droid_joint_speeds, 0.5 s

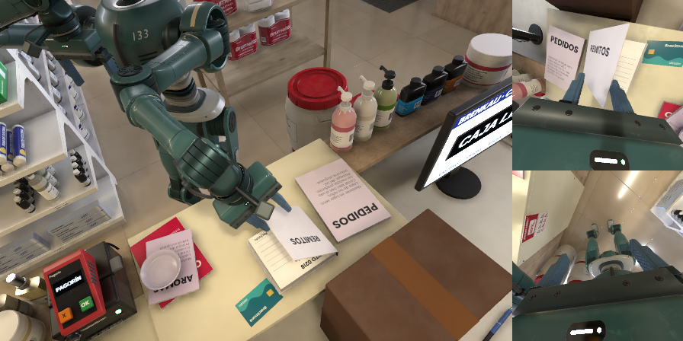R joints 119 11 -74 103 -57 102 -81, 288 19 262, 0 0 -100, 0 -100 0, 110. L joints 100 -12 92 67 59 81 -10, 500 502 134, -18 39 -90, 66 -63 -41, 46. Torso joints 488. Camera 788 618 656, -58 -27 -77, -27 95 -13

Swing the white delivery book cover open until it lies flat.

[0.00, 0.00, 0.00, 0.00, 0.00, 0.00, 0.00, 0.00, 0.36, 0.46, 0.11, 0.14, 0.19, 0.06, -0.54, 0.58, 0.000]
